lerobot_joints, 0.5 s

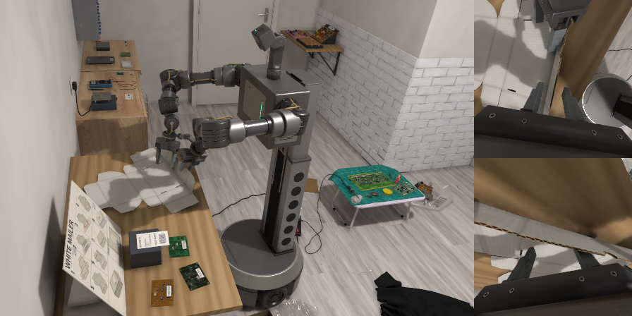R joints 81 27 -94 106 -67 -21 119, 531 -107 49, 24 24 -94, -70 71 0, 70. L joints 96 13 -112 119 -52 -25 106, 460 11 82, 26 -34 -90, -96 -16 -22, 37. Torso joints 741. Base. Camera 927 1504 1139, -37 -76 -53, -92 39 8
{"right_j1.pos": 80.6, "right_j2.pos": 26.9, "right_j3.pos": -94.1, "right_j4.pos": 105.7, "right_j5.pos": -66.6, "right_j6.pos": -20.8, "right_j7.pos": 119.4, "right_grip.pos": 64, "left_j1.pos": 95.5, "left_j2.pos": 13.2, "left_j3.pos": -112.4, "left_j4.pos": 118.9, "left_j5.pos": -51.6, "left_j6.pos": -24.8, "left_j7.pos": 106.2, "left_grip.pos": 34, "t1.pos": 741.1, "forward.pos": 0.0, "left.pos": 0.0, "turn_left.pos": 0.0}

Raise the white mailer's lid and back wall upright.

{"right_j1.pos": 76.4, "right_j2.pos": 26.8, "right_j3.pos": -95.4, "right_j4.pos": 102.7, "right_j5.pos": -62.5, "right_j6.pos": -23.7, "right_j7.pos": 114.8, "right_grip.pos": 64, "left_j1.pos": 93.0, "left_j2.pos": 35.8, "left_j3.pos": -107.8, "left_j4.pos": 121.3, "left_j5.pos": -39.4, "left_j6.pos": -16.1, "left_j7.pos": 110.7, "left_grip.pos": 34, "t1.pos": 744.2, "forward.pos": 0.0, "left.pos": 0.0, "turn_left.pos": 0.0}
